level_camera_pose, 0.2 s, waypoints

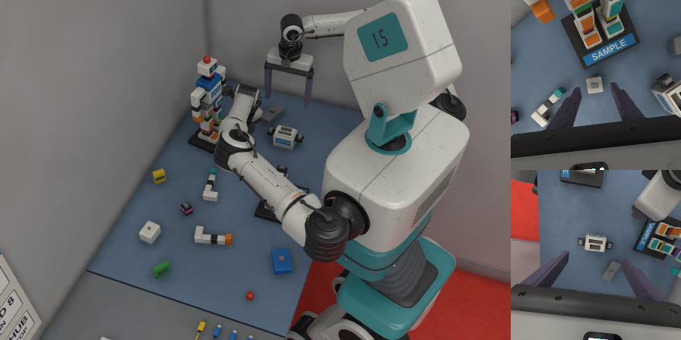R 106 1193 1352, 0 100 0, -94 0 34, 112. L -54 1320 1258, -14 98 15, 73 0 68, 63. Base. Camera 1389, 0 75 66, 100 -1 0
R527798588500600500406500534112 L486830564486598515573500568063 B500500500

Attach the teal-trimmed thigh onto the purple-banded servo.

L486832564486598515573500569063
